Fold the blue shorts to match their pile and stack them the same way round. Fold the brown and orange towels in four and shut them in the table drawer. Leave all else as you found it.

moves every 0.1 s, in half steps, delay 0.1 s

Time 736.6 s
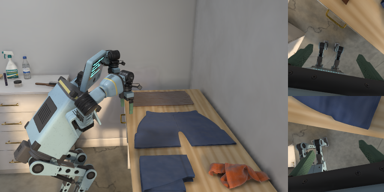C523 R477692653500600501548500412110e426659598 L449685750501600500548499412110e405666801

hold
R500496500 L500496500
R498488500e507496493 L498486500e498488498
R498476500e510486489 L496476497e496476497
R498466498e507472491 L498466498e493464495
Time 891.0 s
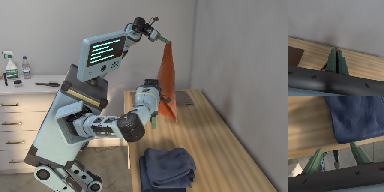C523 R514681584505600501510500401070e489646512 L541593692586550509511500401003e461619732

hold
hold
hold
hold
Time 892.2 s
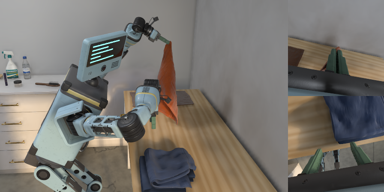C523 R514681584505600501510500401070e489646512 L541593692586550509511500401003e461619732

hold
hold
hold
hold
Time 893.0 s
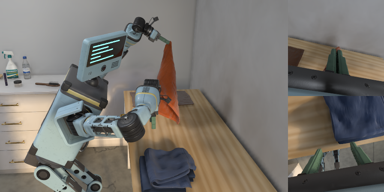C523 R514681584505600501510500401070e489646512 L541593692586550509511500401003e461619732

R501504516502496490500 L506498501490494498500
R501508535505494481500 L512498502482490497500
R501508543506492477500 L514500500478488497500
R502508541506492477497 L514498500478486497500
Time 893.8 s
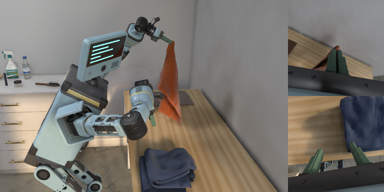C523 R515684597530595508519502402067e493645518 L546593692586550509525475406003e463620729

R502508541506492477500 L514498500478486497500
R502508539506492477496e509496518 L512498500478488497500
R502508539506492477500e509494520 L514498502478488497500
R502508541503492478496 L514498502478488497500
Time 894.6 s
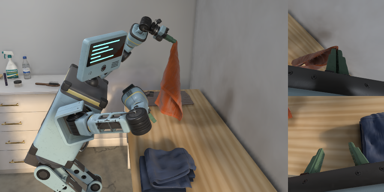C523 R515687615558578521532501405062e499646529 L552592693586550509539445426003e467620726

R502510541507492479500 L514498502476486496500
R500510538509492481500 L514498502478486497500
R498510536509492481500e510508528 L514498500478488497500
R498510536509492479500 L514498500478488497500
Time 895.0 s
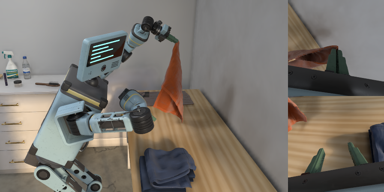C523 R516689623568567529538501407059e501648535 L555592693586550509545433441003e468620724

R498510536509492479500 L514498502478486497500
R500510536511492481496 L514496502478486497500
R500510538511492481500 L514498500476488498500
R498510538509492481500 L514498500476488498500
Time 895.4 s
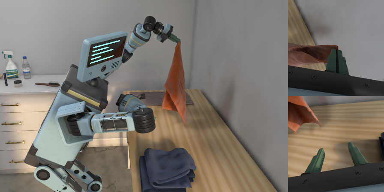C523 R515692631575554537543502410055e504653541 L558591694586549509548423458003e470621721

R498510536509492479500 L514500502478486497500
R498510536509492479500e507516531 L514500502478486497500
R498510538511492481500 L514498500478488499500
R500510538511490481497 L514496502476488498500
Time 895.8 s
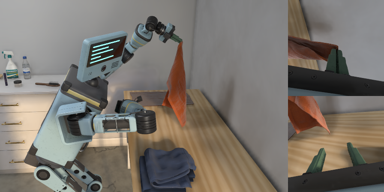C523 R515693640580539545549502413055e506657548 L561591694586549509550417476003e471620719

R498514536509490481500 L516502502478486499500
R498508536509492479500 L514498500478486497500
R498508536509492479500e505520531 L514498500478486497500
R499508534509492481500e503518531 L512498502478488497500
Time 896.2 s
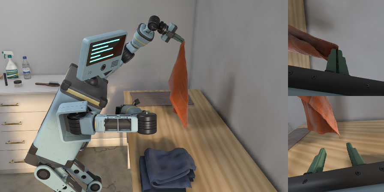C523 R515696648581524553554501416052e507663555 L564591694586550509550414496003e472620716

R499506522 L508498501486492498500
R499500508503498496500
hold
hold
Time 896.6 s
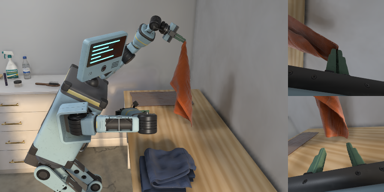C523 R515697652581516556557500418052e507665557 L566591694586550509549413505003e473620715

L500500502
hold
hold
hold
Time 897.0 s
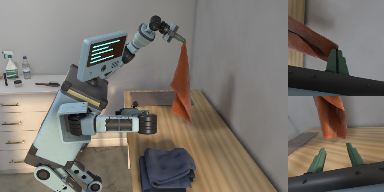C523 R515697652581517556557500418052e507665557 L566591694586550509549413505003e473620715

hold
hold
hold
hold
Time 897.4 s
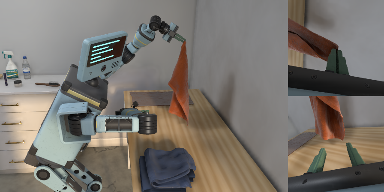C523 R515697652581517556557500418052e507665557 L566591694586550509549413505003e473620715

hold
hold
hold
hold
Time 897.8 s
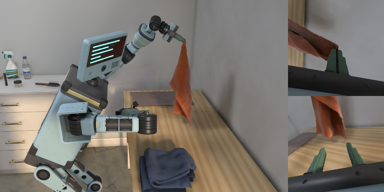C523 R515697652581517556557500418052e507665557 L566591694586550509549413505003e473620715

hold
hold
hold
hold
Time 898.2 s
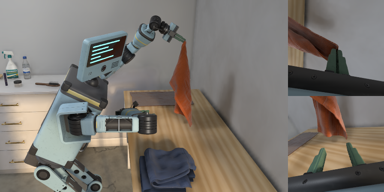C523 R515697652581517556557500418052e507665557 L566591694586550509549413505003e473620715

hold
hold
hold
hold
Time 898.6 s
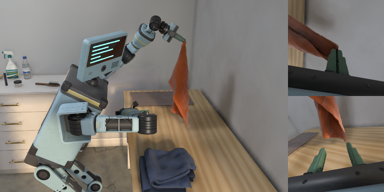C523 R515697652581517556557500418052e507665557 L566591694586550509549413505003e473620715

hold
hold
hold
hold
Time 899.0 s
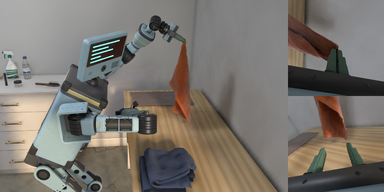C523 R515697652581517556557500418052e507665557 L566591694586550509549413505003e473620715

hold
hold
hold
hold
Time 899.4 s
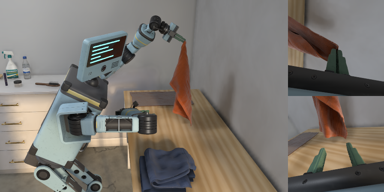C523 R515697652581517556557500418052e507665557 L566591694586550509549413505003e473620715

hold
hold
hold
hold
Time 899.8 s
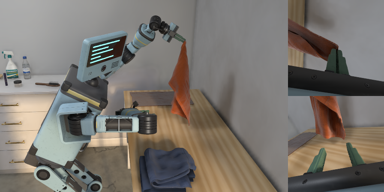C523 R515697652581517556557500418052e507665557 L566591694586550509549413505003e473620715

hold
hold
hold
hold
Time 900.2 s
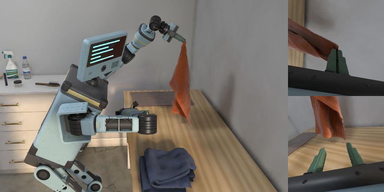C523 R515697652581517556557500418052e507665557 L566591694586550509549413505003e473620715

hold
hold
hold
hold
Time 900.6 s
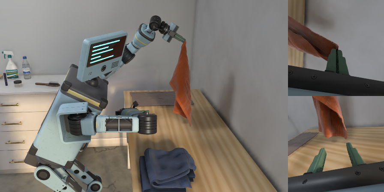C523 R515697652581517556557500418052e507665557 L566591694586550509549413505003e473620715

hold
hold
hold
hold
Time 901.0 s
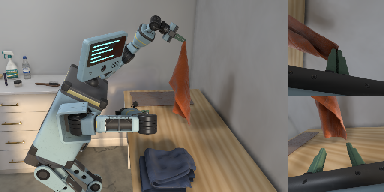C523 R515697652581517556557500418052e507665557 L566591694586550509549413505003e473620715

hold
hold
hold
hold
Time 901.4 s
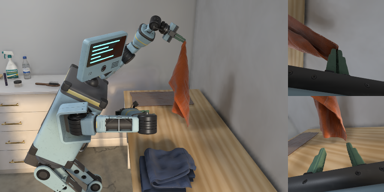C523 R515697652581517556557500418052e507665557 L566591694586550509549413505003e473620715

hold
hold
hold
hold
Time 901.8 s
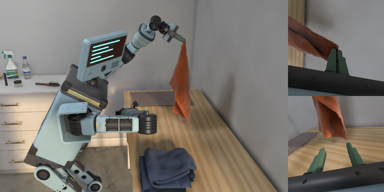C523 R515697652581517556557500418052e507665557 L566591694586550509549413505003e473620715

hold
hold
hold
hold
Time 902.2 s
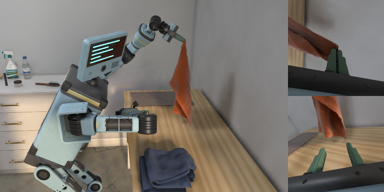C523 R515697652581517556557500418052e507665557 L566591694586550509549413505003e473620715

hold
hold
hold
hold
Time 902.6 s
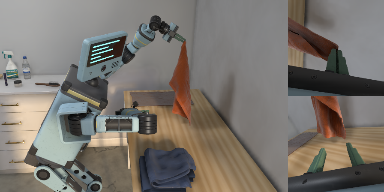C523 R515697652581517556557500418052e507665557 L566591694586550509549413505003e473620715

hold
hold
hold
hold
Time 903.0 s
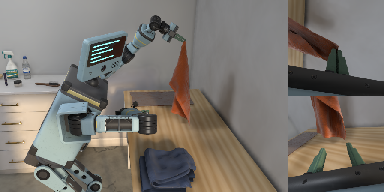C523 R515697652581517556557500418052e507665557 L566591694586550509549413505003e473620715

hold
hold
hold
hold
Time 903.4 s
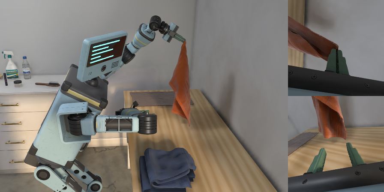C523 R515697652581517556557500418052e507665557 L566591694586550509549413505003e473620715

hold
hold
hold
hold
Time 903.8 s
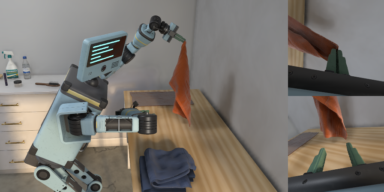C523 R515697652581517556557500418052e507665557 L566591694586550509549413505003e473620715

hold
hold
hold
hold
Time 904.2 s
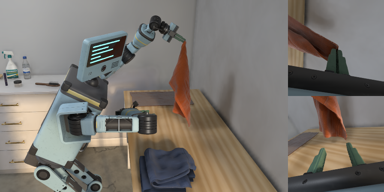C523 R515697652581517556557500418052e507665557 L566591694586550509549413505003e473620715

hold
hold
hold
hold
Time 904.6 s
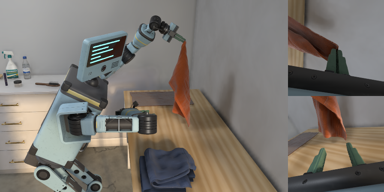C523 R515697652581517556557500418052e507665557 L566591694586550509549413505003e473620715

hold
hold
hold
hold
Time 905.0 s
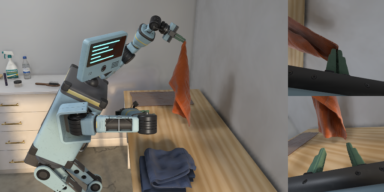C523 R515697652581517556557500418052e507665557 L566591694586550509549413505003e473620715

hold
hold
L500500500492496499500
L500500500484490498500
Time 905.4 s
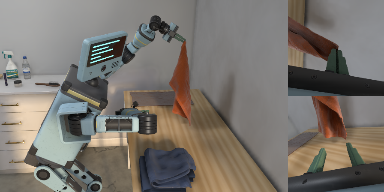C523 R515697652581517556557500418052e507665557 L566591694586550509549413506003e473620715

L500500500474486498500
L500500500468482497500
L500500500462478496500
L500500500456474495500
